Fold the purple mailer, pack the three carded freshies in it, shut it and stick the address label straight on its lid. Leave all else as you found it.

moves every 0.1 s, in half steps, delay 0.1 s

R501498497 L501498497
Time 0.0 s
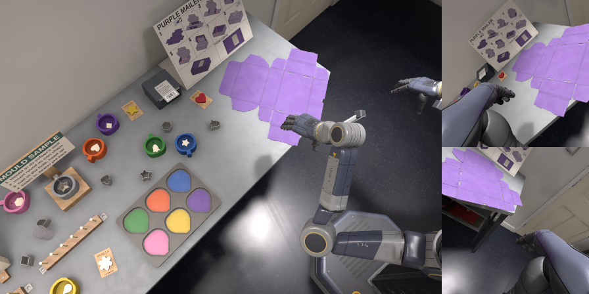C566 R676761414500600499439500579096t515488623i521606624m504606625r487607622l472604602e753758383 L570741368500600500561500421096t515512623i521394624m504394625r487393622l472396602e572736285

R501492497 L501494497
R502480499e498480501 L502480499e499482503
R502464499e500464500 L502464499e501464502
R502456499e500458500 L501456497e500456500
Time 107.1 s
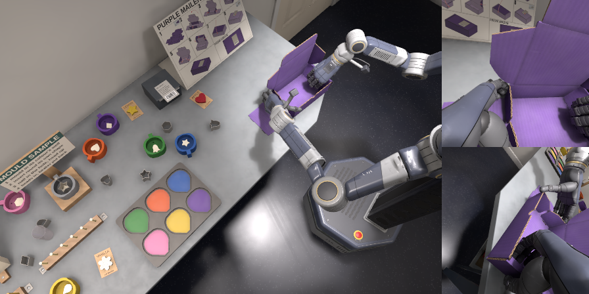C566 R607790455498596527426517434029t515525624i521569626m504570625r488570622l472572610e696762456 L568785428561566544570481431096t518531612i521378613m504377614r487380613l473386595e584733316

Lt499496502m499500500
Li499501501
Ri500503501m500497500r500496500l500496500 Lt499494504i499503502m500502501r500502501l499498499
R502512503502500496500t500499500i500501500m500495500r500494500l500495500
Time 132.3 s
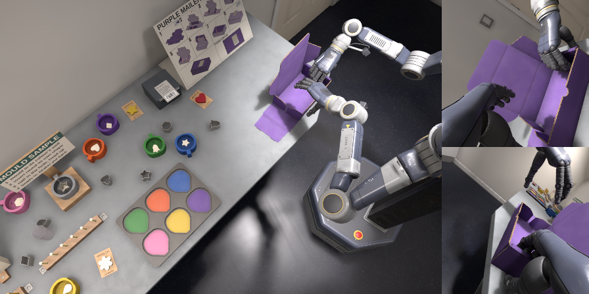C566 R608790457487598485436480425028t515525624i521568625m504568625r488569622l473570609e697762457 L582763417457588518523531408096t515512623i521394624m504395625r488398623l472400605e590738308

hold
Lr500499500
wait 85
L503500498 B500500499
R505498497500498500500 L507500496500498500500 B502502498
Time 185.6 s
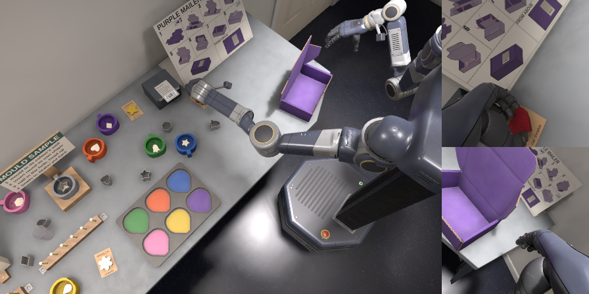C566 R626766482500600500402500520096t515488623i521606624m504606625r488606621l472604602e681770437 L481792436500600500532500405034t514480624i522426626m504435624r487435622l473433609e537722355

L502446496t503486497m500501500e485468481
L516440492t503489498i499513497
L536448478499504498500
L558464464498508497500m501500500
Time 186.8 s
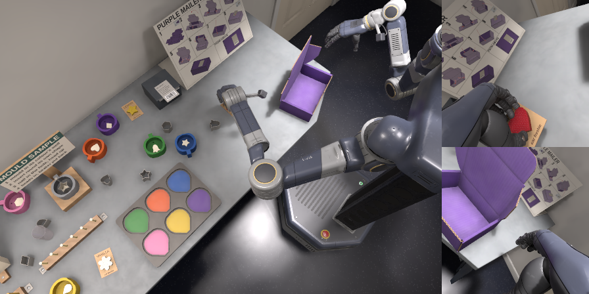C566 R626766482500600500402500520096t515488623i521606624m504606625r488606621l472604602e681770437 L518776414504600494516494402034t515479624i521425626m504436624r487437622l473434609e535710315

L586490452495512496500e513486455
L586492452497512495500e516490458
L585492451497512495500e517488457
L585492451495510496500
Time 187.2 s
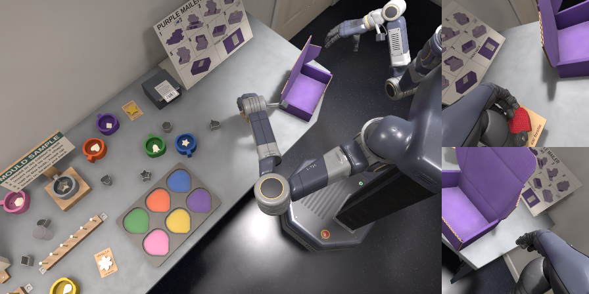C566 R626766482500600500402500520096t515488623i521606624m504606625r488606621l472604602e681770437 L537774404507599491507491401034t515479624i521425626m504436624r487437622l473434609e539707304

L585492451495510496500
L588490456497510495500
L590490462498508497500e513488477
L590492483497498499500e498494501
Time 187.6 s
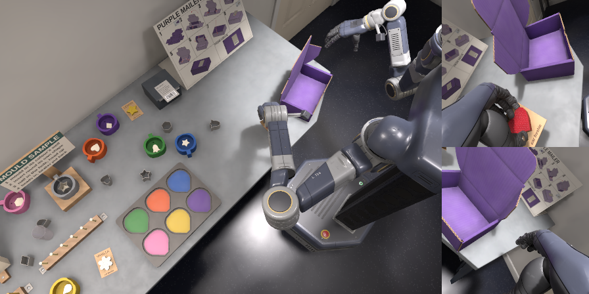C566 R626766482500600500402500520096t515488623i521606624m504606625r488606621l472604602e681770437 L556772393508599488500488401034t515479624i521425626m504436624r487437622l473434609e543705296

L587492519501486502500
L575494551505478504500
L559496571506470506500
L547496582507466507500
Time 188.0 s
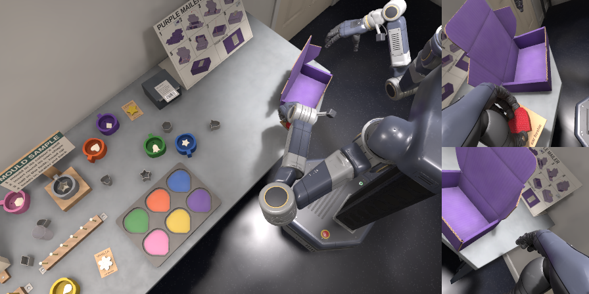C566 R626766482500600500402500520096t515488623i521606624m504606625r488606621l472604602e681770437 L573771399507599491511490401034t515479624i521425626m504436624r487437622l473434609e537713311

L545496585508466509500
L543496582508466509500e498550648
L541496576507468507500e510536642
L534496562506474506500e518524613
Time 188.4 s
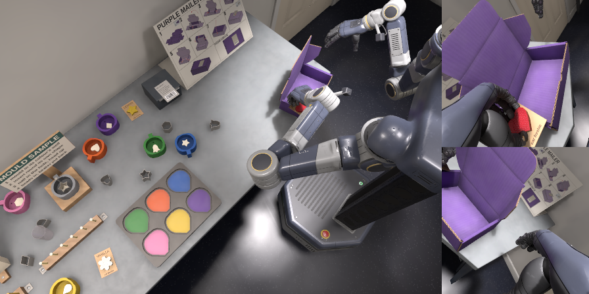C566 R626766482500600500402500520096t515488623i521606624m504606625r488606621l472604602e681770437 L582770418503600497537496407034t515479624i521425626m504436624r487437622l473434609e536725342

L524498539505482504500t503487497i500514497m500501500
L513498520502490503500t503489498i500513497m499500500
hold
Lt502491498i499510498m500499500
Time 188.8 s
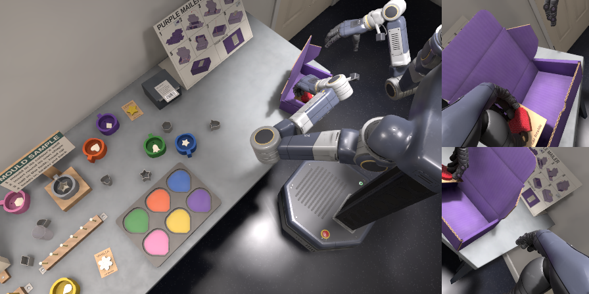C566 R626766482500600500402500520096t515488623i521606624m504606625r488606621l472604602e681770437 L587770426500600499548500412034t516480624i521426626m504436624r487437622l473434609e539727353

L501500497t501493499i499509499m500498501
hold
Lt501492499
hold
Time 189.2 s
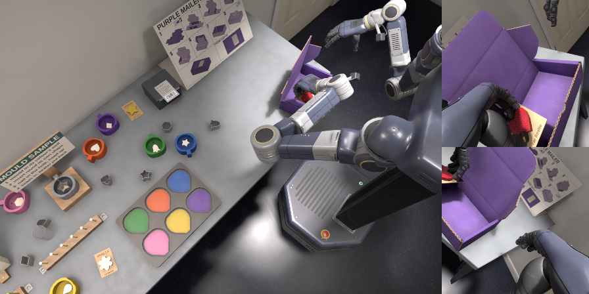C566 R626766482500600500402500520096t515488623i521606624m504606625r488606621l472604602e681770437 L587770426500600499547500412036t516482624i521426626m504435625r487437622l473434609e539727353

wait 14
Lt500491499i500508498
hold
hold
L498502501
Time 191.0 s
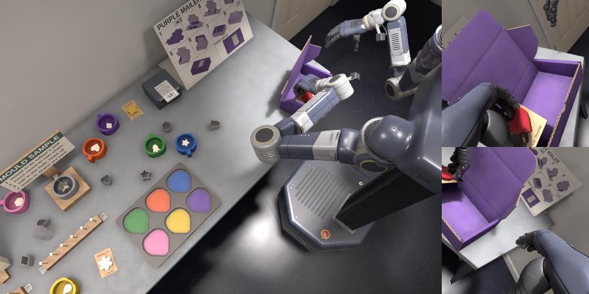C566 R626766482500600500402500520096t515488623i521606624m504606625r488606621l472604602e681770437 L587770426500600500547500412036t515481624i521426625m504435625r487437622l473434609e539727353

L495508503500498500500
L494526502500496500500
L497548499
L499560498e507522486
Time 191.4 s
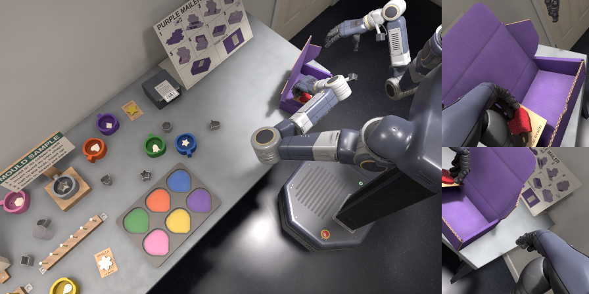C566 R626766482500600500402500520096t515488623i521606624m504606625r488606621l472604602e681770437 L586776427500600499549499413036t515481624i521426625m504435625r487437622l473434609e540730352

L501564497e507520486
L501556497e507518488
L501544497i500509499e506516491
L501532497e506512494
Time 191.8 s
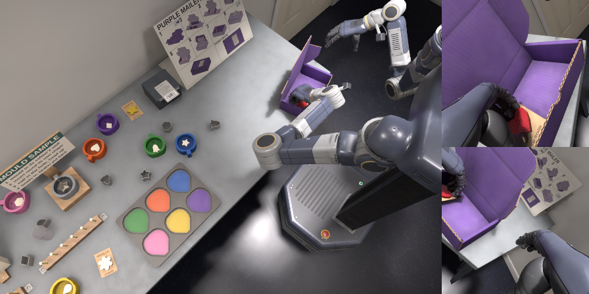C566 R626766482500600500402500520096t515488623i521606624m504606625r488606621l472604602e681770437 L586788427500600499549499413036t515481624i521426626m504435625r487437622l473434609e541734349

L502522499e504508495
L502512499t502492499
Lt502491499
L501502497500500500500t502489498i499509498m500501499
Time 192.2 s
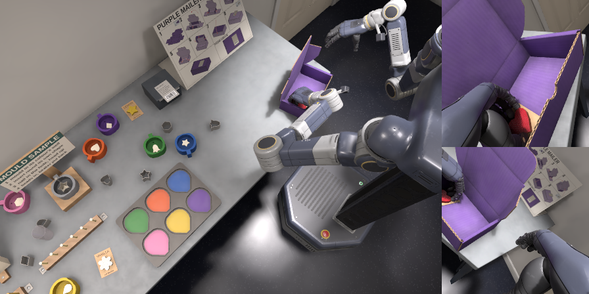C566 R626766482500600500402500520096t515488623i521606624m504606625r488606621l472604602e681770437 L586791427500600500549500413036t515482625i522426626m504435625r487437622l473434609e542735349

Lt502487498i499510498
Lt502485497i499511497m500502499
Lt503483497i499512498
Lt503482497i499513498
hold
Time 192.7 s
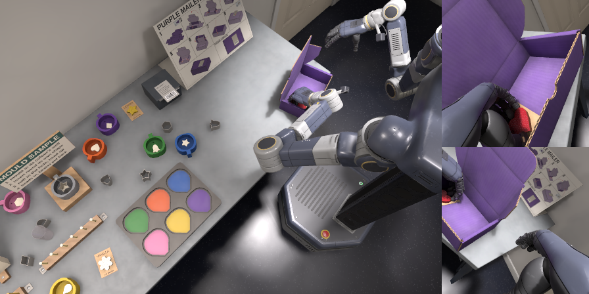C566 R626766482500600500402500520096t515488623i521606624m504606625r488606621l472604602e681770437 L586791427500600500549500413034t515480624i521426626m504436624r487437622l473434609e542735348

Li500514497
Lm500501500
Rt500509501i500490501m500495500r500494500l500497502 Lt501489498i500510498
Rt500516501i500483501m500488500r500487500l500492504 Lt500497500i499503500m500501500
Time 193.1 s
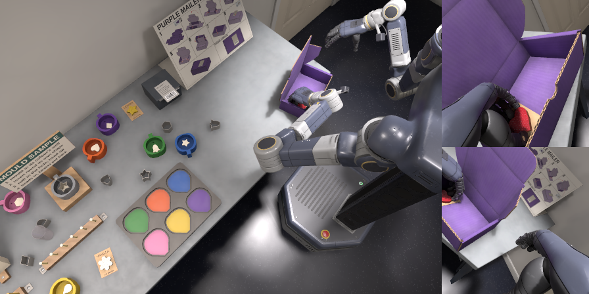C566 R626766482500600500402500520096t515490624i521603625m504605625r488605621l472604603e681770437 L586791427500600500549500413034t515480624i521425626m504436624r487437622l473434609e542735348

Rt500515501i500485501m500488500r500487500l500492504 Lt500501500i499499500m500499500r500499500l500499500
Rt500511500i500494500m500488500r500487500l500493503 Lt500502500i499498500m500497500r500497500l500497500
Ri500495500m500494500r500494500l500493503 Lt500503500i500496500m500496500r500496500l500496500
Rm500495500r500495500l500493503 Lt500504500i500496500m500494500r500494500l500494500
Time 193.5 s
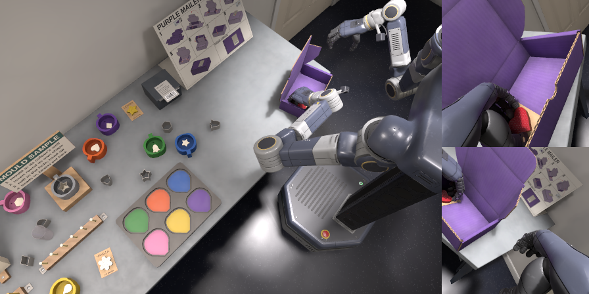C566 R626766482500600500402500520067t515507624i521587625m504590625r488589621l472593608e681770437 L586791427500600500549500413039t515482625i521422626m504433624r487433622l472431609e542735348

Rt500502500i500499500m500499500 Lt500505500i500495500m500490501r500489500l500488500
Rt500509500i500497500m500498500 Lr500489500
Rt500501500i500499500m500497500 Lm500494501r500493500
Rt500506500i500496500 Li501498500
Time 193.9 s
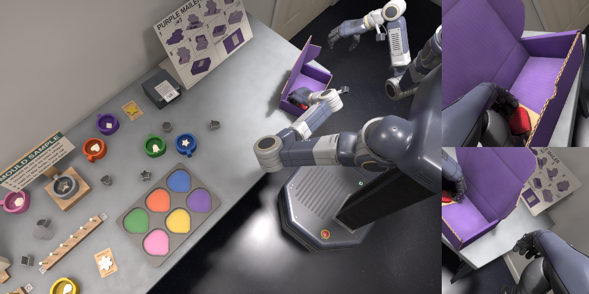C566 R626766482500600500402500520059t515512624i521585625m504588625r488587621l472589609e681770437 L586791427500600500549500413049t515486624i521419626m504424625r487423622l472421609e542735348

R503498498t500496500i500501500 L501500497t501500499
R514498500500494500500 L501488497t501500500i501500500
R530500502500488500500 L501472497t500497500i500501500
R552500506500480500500 L503448498t500490499i499505499m500502499
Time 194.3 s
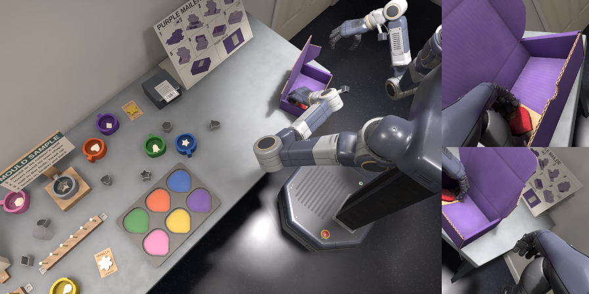C566 R631766483500600500401500514062t515509624i521586625m504586625r488587621l472589609e681770437 L585787427500600500549500413048t515485624i521419626m504423625r487423622l472420609e541734349

R565500507500476500500 L504432495t501484498i499508499m500503499e488474515
R554500505500480500500 L503424491t500498500i500501500m501500500e487470513
R534498504500486500500 L497430481499504498500t499506501i500500501m500498501e483468492
R516498502 L480456451497512492500e477470433
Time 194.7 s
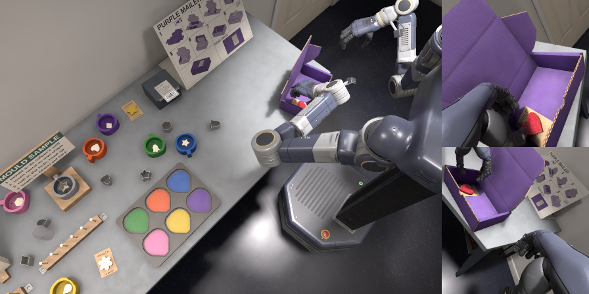C566 R640766484499600500400499501062t515508624i521586625m504586625r488587621l472589609e684769439 L586773425500600500548500412040t515478624i521422625m504424625r487423622l472420609e538728350

L464480423495518489500e479470377
L459494410494522487500t500502500e490464351
L458500408494522487500e507456344
L455502410494520487500e523442350
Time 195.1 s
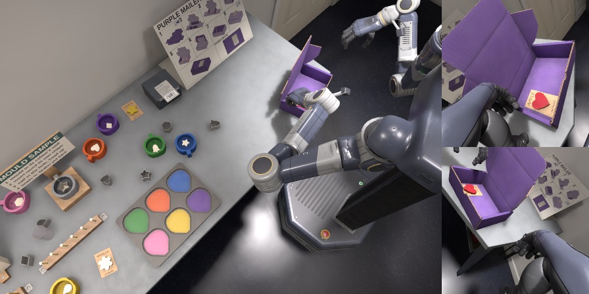C566 R640766484500600500400500500062t515508624i521586625m504586625r488587621l472589609e684769439 L577771407509599495533492406045t515483624i521423626m504423626r487423622l472420609e536720319

L447500417495516489500e536436363
R502500499 L435500431496508493500
L420500448499500498500
L409502467501492504500
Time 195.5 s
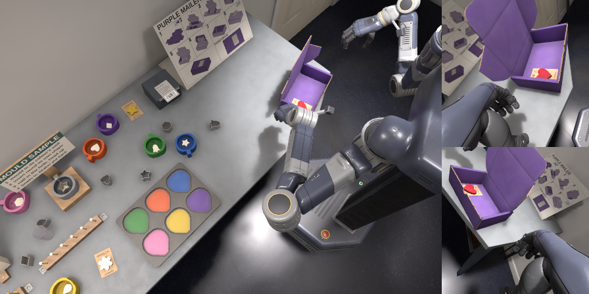C566 R641766484500600500400500500062t515508624i521586625m504586625r488587621l472589609e684769439 L563771391514599492527489404045t515483624i521423626m504423626r487423622l472420609e545708294

L404502482503484508500
L405500491504480509500e512490482
L406500493502480511500
L405500491502480511500
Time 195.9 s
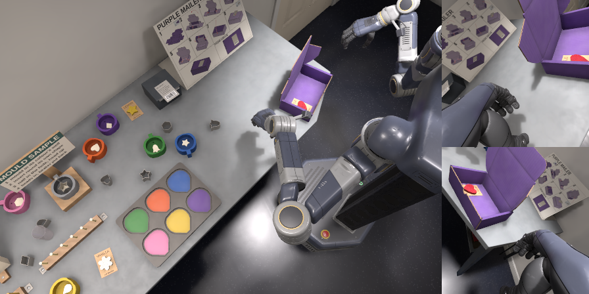C566 R640766484500600500400500500062t515508624i521586625m504586625r488587621l472589609e684769439 L542771389508600495540493409045t515483624i521423626m504423626r487423622l472420609e548706289

L406500493505478511500
L412500494505480511500
L423500493504484509500
L446500495502488506500e494498506
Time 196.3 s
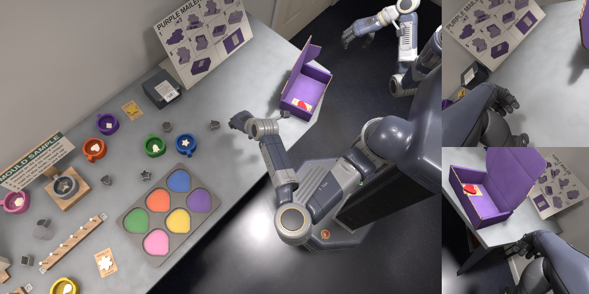C566 R640766484500600500400500500062t515508624i521586625m504586625r488587621l472589609e684769439 L522772387502600499553499415045t515483624i521423626m504423626r487423622l472420609e549708289

L467498498501492504500
L487498499
hold
hold
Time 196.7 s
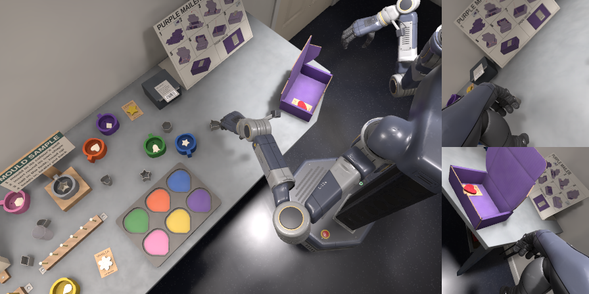C566 R640766484500600500400500500062t515508624i521586625m504586625r488587621l472589609e684769439 L517772387500600500556500417045t515483624i521423626m504423626r487423622l472420609e548707289

hold
B500504500
B500510499
B500516498
B500523498
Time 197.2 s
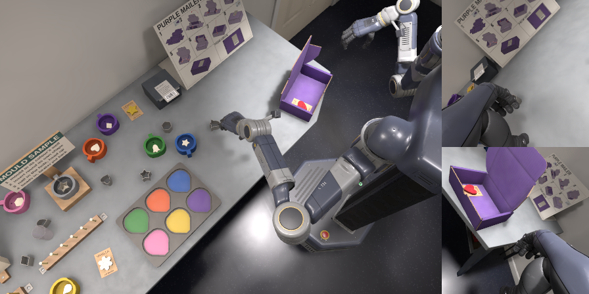C566 R639766483500600500400500500062t515508624i521586625m504586625r488587621l472589609e682769436 L516772386500600499556500417045t515483624i521423626m504423626r487423622l472420609e546707287

B500529497
L498500497 B500535496
B500540496
B500545496
